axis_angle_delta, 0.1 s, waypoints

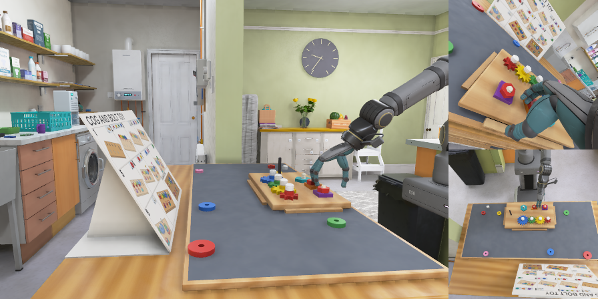R 545 111 57, 0 0 -100, 94 -34 0, 56, tips 12 5 104, 18 73 105, 3 73 105. Base. Camera 913 880 265, -10 -98 -14, -100 10 1

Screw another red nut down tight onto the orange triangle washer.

position: 1.9 -2.7 -0.1; rotation: 0.75 -0.20 -0.64 0.6; gripper: 5.5; thumb: 0.0 0.0 0.0; index: 0.0 0.0 0.0; middle: 0.0 0.1 -0.1
base: 0.0 0.0 0.0
